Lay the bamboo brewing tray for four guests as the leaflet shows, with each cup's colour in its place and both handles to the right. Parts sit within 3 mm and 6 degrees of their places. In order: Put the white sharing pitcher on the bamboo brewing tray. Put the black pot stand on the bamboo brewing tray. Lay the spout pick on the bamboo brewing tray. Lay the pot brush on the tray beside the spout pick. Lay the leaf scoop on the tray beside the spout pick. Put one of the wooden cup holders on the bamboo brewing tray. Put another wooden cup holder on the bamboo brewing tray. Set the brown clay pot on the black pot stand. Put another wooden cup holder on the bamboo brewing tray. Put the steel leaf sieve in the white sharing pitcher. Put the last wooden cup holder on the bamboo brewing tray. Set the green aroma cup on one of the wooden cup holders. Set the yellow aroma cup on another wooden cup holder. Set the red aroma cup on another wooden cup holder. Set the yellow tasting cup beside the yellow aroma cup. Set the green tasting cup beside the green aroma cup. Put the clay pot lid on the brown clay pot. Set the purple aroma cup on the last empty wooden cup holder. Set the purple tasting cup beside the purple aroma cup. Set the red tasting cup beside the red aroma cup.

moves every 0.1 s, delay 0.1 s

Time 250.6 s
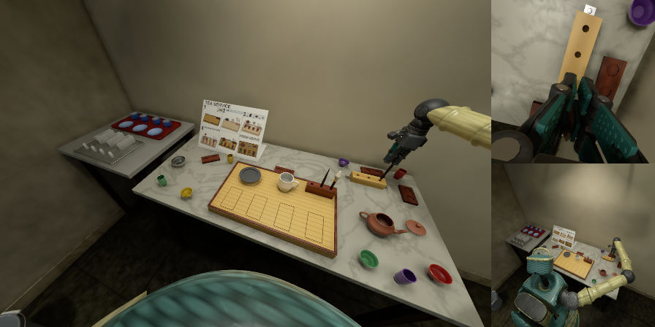C542 R666622390499600500537500593006e670558269

R462479501
R449482502e494490508
R443486501e494493508
R441489501e493492509
R440489501e491492513
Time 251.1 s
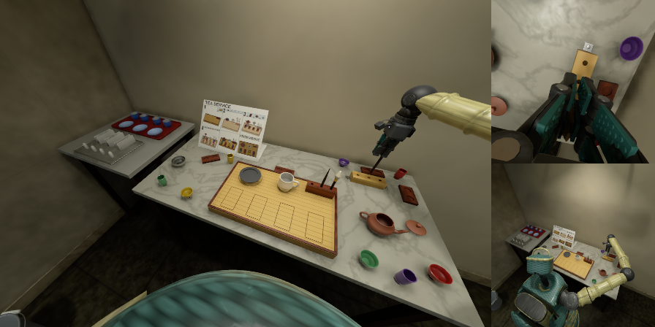C542 R645612390500600500537500593006e667552272

R439490501e489492516
R439490501e487489517
R438490500e485488519
R439491498e485490519
R440492494e486492517
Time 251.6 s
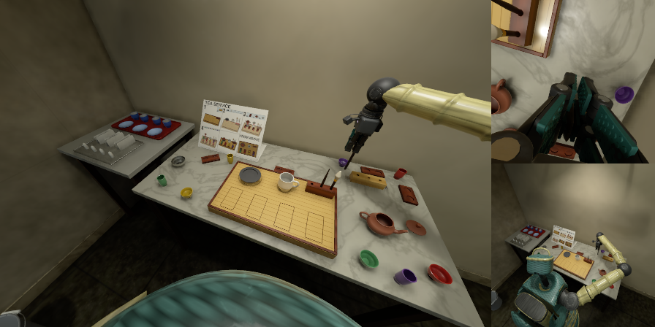C542 R608606390500600500537500593006e659545283

R441494488e487492515
R445498479e491493509
R452501472e496494503
R463506470e500498499
R474510474e502501498
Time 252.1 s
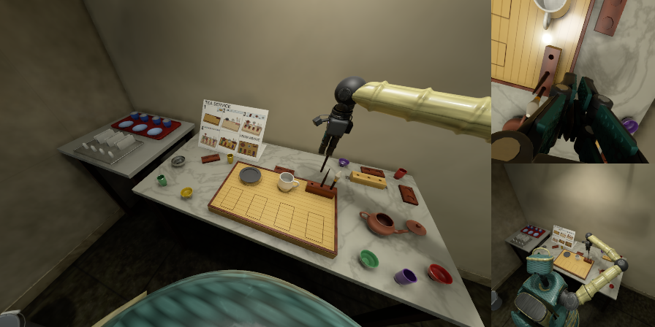C542 R581604381500600500537500593006e655542287

R485513483e502504499
R493512491e501504500
R498508497e501503500
Re500500500
hold
